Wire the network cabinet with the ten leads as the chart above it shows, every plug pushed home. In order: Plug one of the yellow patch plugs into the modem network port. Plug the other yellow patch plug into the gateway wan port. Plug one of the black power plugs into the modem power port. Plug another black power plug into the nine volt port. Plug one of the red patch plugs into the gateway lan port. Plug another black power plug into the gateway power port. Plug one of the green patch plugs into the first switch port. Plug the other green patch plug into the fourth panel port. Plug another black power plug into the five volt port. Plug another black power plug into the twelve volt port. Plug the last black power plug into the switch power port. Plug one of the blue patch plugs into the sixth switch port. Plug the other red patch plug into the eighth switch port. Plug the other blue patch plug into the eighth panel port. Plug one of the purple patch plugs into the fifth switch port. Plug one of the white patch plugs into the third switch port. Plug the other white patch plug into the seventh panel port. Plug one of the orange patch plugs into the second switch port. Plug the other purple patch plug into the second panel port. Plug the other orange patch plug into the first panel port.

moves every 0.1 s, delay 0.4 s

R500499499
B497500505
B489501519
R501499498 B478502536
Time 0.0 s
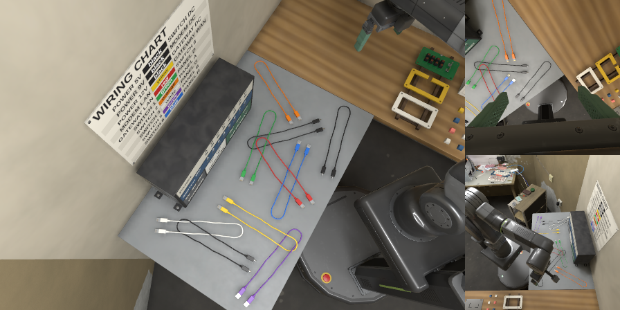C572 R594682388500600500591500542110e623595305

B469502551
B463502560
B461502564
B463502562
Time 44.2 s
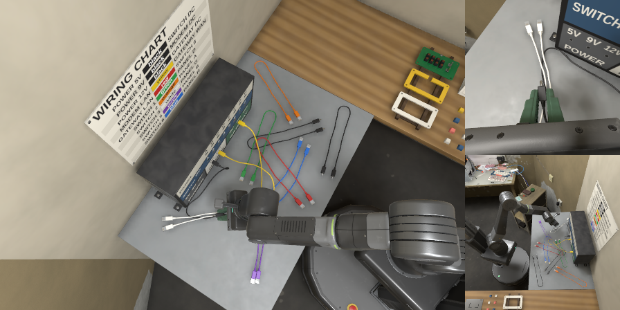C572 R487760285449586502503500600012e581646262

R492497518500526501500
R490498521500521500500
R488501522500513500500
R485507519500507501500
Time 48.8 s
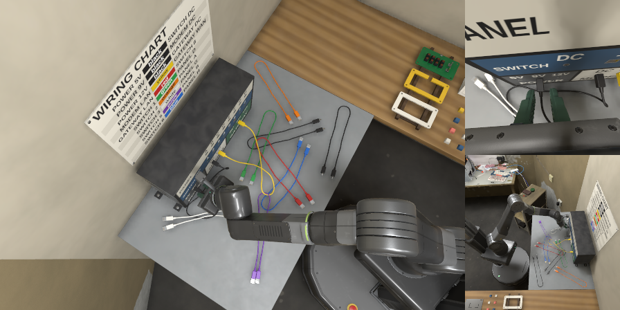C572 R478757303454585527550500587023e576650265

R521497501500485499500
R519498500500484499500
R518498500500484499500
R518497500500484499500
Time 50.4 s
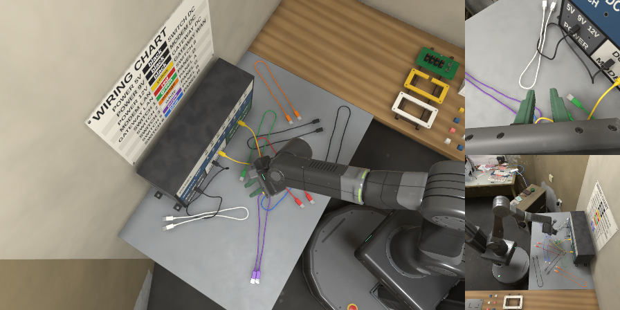C572 R515753302459586470441500581023e596639279

R527503499501468499500
R528503499501468499500
R529504500500468500500
R530505500500468500500
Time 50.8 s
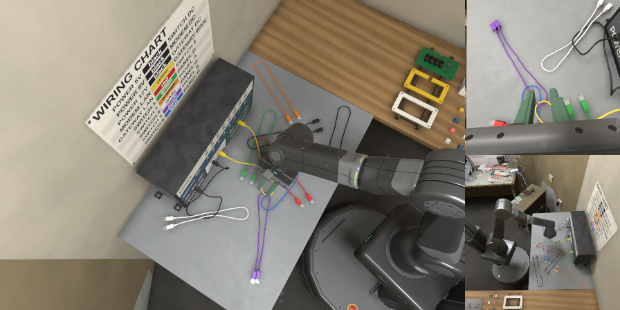C572 R525754302475586456413499549023e594641284

R532506500501468500500
R534507499501468500500
R538508499501470500500
R539509499501473500500
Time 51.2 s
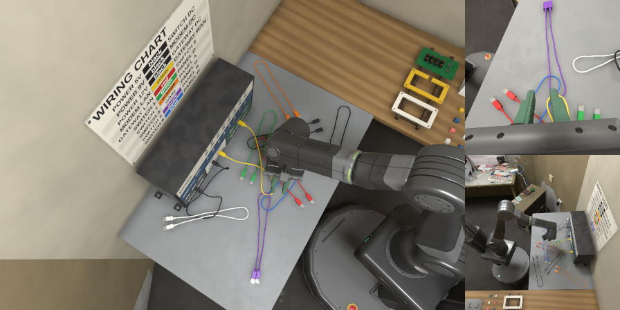C572 R538756302501587450400499497023e592643285

R536513500501482500500
R531519500500491500500
R520521500500496499500
R509519500
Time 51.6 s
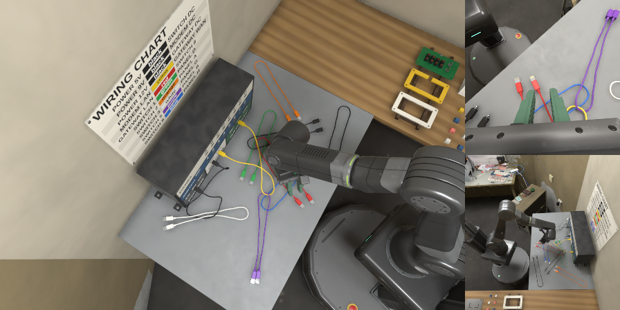C572 R554759302521587457411499454023e592643284

R503511499
hold
hold
R500499500
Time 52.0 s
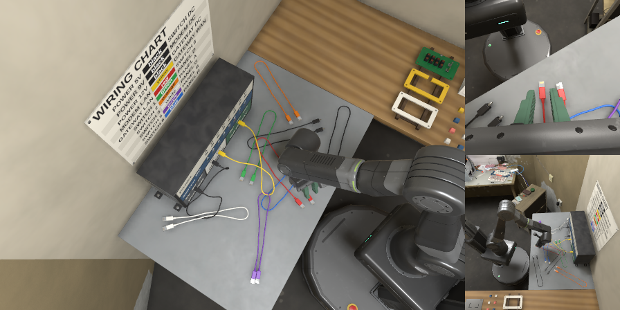C572 R563768302526587459415500447023e590644285

hold
hold
R501507499501501501500
R501515499
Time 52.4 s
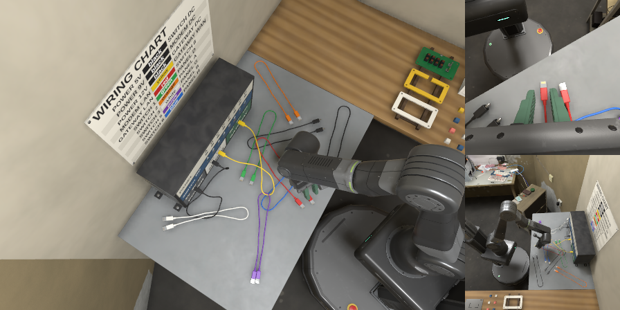C572 R563769302526587459415500447023e590645286

R501518499
R500517499
R500510499501501501500
hold
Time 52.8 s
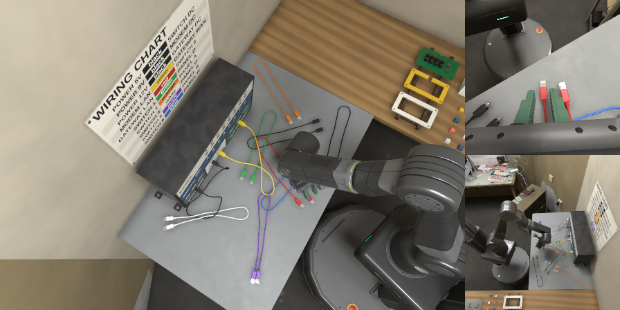C572 R563771302525588459415500447023e588646286

hold
R501500500500500500477
hold
hold
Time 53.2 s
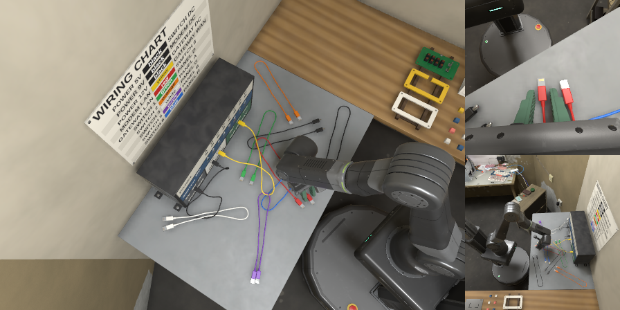C572 R563777301524588460414500448023e585648288

hold
hold
hold
hold
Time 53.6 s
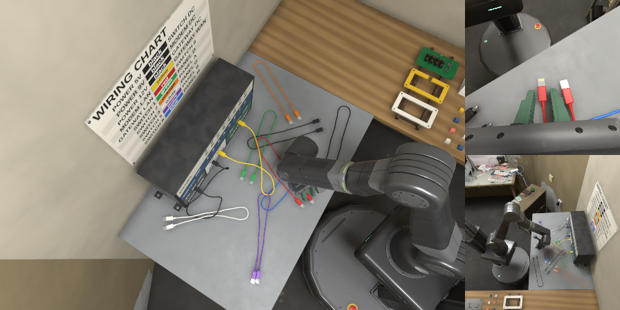C572 R563777301524588460414500448019e585648288

hold
R501489500
R500479502
R493472512
R486471523500504500500
R482479531499514500500
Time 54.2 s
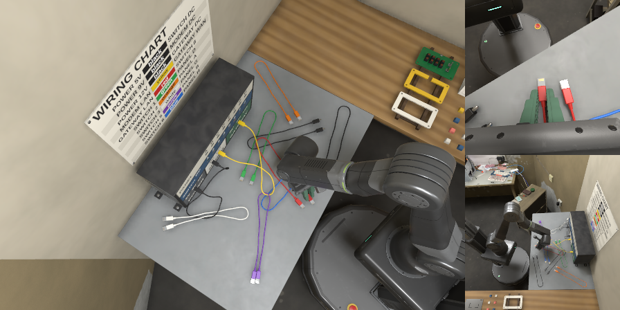C572 R563775302524588460414500448012e586647287

R482490532499524500500
R483496530499530500500
R485497525500532500500
R487497522500532500500
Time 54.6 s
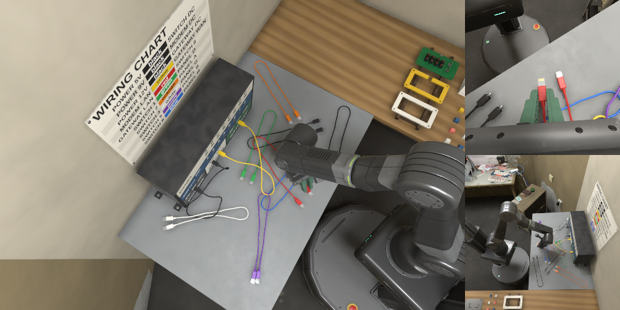C572 R557764310520588458410500456012e591645289

R488497521500532500500
R489497520500532500500
R489497519500532501500
R489497518500532501500
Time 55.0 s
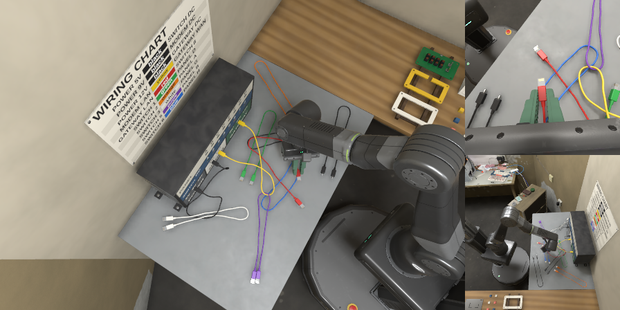C572 R550763322500588452400500501012e593647297

R489497518500532500500
R490497518500532500500
R490498518500532501500
R490497517500532501500
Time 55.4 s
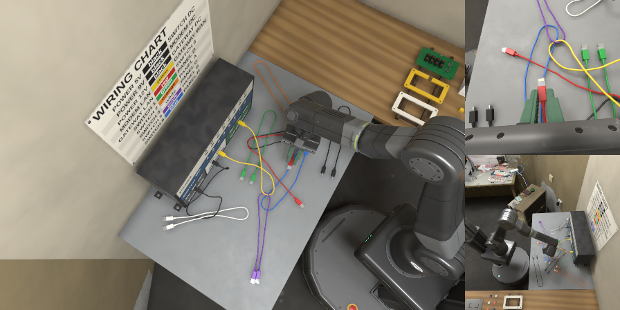C572 R545762330477587457412500547012e598646300

R490497518500532500500
R489497518500532500500
R489497518500532501500
R489497519500532501500
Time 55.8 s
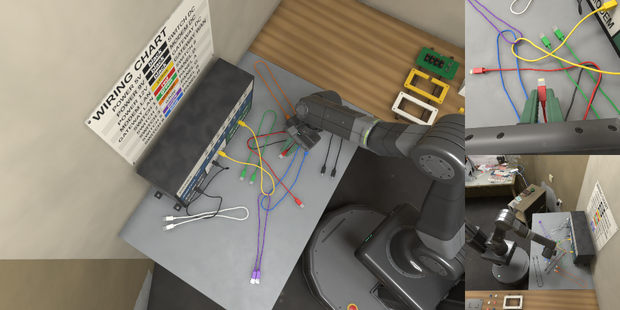C572 R541761338459587472444500583012e601644299

R488497520501532500500
R487497521501532500500
R487497523501532501500
R486497525500531501500
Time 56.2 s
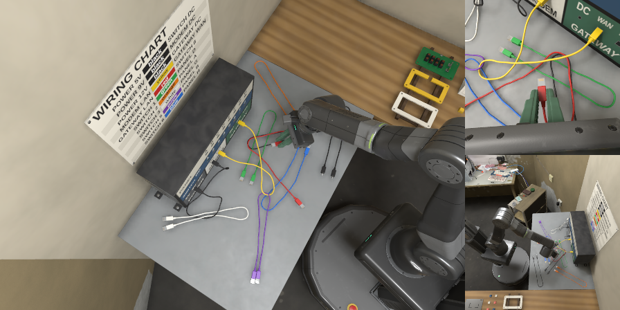C572 R535760348450587497494501600012e602642297

R484497526500527500500
R483498526501520500500
R483500524501512501500
R483507519
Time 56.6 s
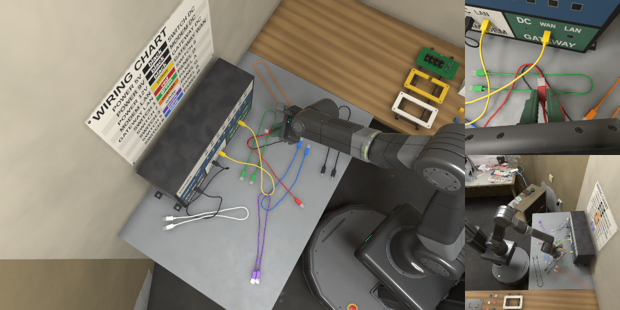C572 R530759357453587517535501594012e598643294

R483513515
R484511511
R487505508
R493501504
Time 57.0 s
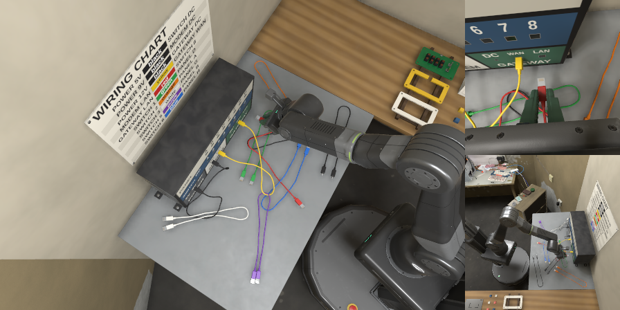C572 R523760367457586526553500585012e592648297

R498500501500501500500
hold
hold
hold
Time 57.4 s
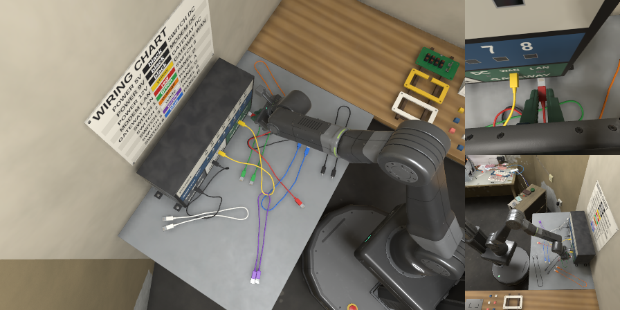C572 R517764371457586526553500585012e587653301

hold
hold
hold
R498499501501500500500
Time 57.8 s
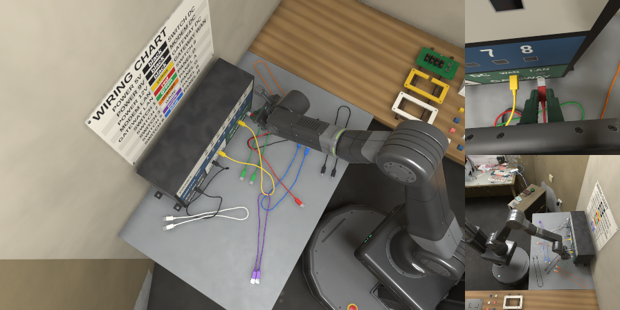C572 R517764371457586527553500585012e587653301

R495499503501500501500
R494500503501500501500
R494499504
R493498504
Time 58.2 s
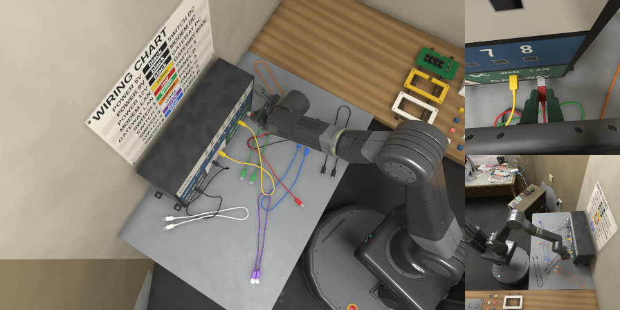C572 R516764371457586527553500585012e587653301

R493499504
R492499505
R492499505
R491499505
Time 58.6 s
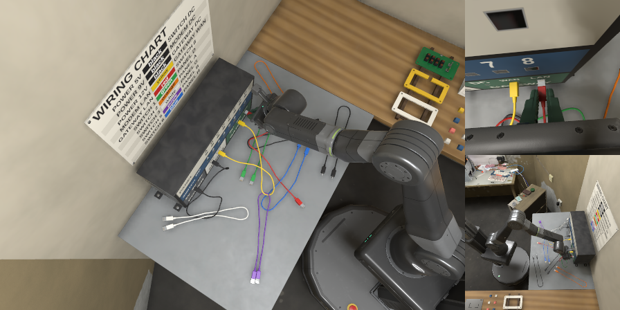C572 R513764373457586527553500585012e585655301

R493499504
R493499504
R494499504
R497499502
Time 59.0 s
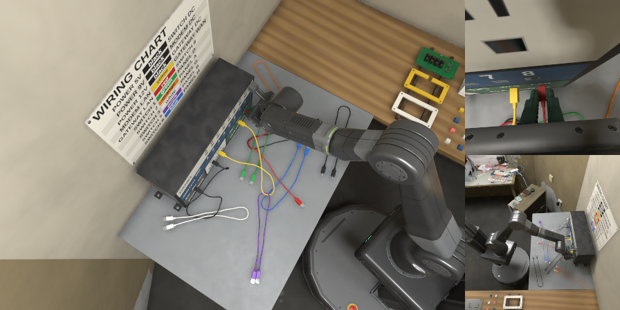C572 R512764374458587527553500585012e584656302

R501499500
R501499499
R501499499
hold
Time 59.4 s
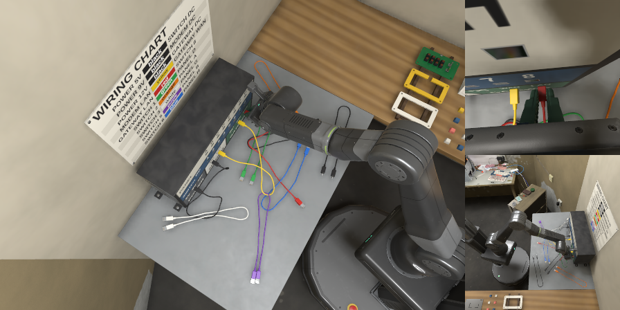C572 R512764374458586527553500585012e584656302

hold
R501499499500500500511
hold
hold
hold
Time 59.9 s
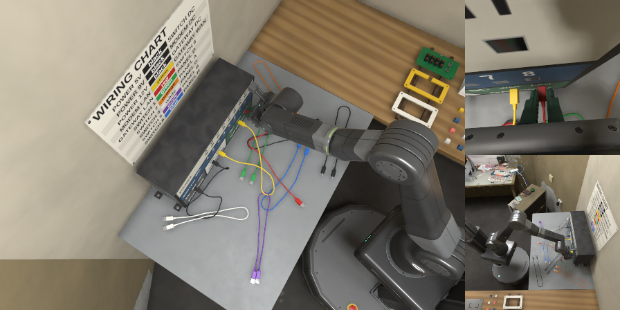C572 R512764374457586528554500584012e584656302

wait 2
R503495498
R507489496
R515482490500499501500
R526479483500497500500
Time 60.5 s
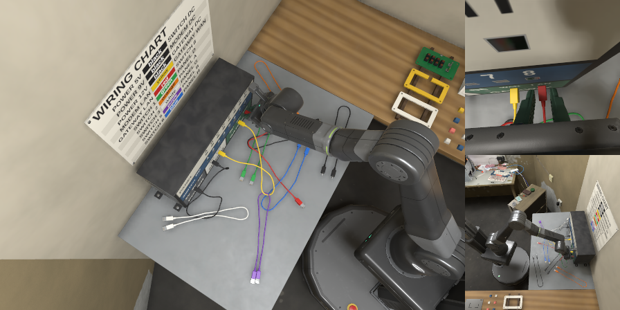C572 R512764374457586528554500584023e584655302

R534481477500491500500
R537487474500482500500
R536493474500475499500
R534495475499471499500
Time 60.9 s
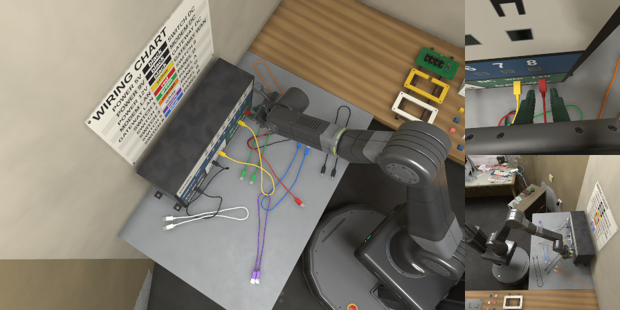C572 R520756368456586526550500586023e590649298

R531496477499469499500
R528497479499469499500
R527500480499469499500
R526500481500468499500
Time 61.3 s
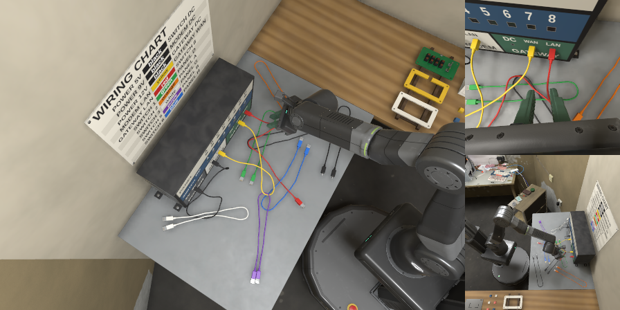C572 R533754359450586511521499598023e603641295

R526501481500468500500
R526502480499468499500
R526504480500469499500
R527505481500469499500
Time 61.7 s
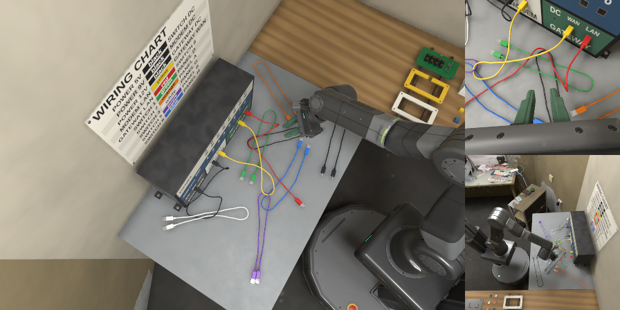C572 R545753350452587488476499597023e609640297

R528506480500469499500
R529508478500469499500
R531509477500471499500
R533510476500474500500
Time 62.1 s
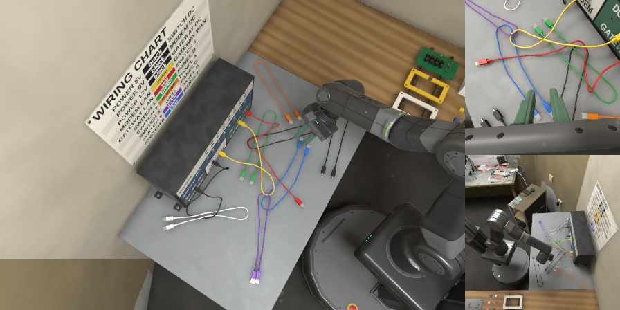C572 R556755342462587468435499576023e610640299

R531513477500481500500
R527519480500490499500
R519521486500496499500
R510520493
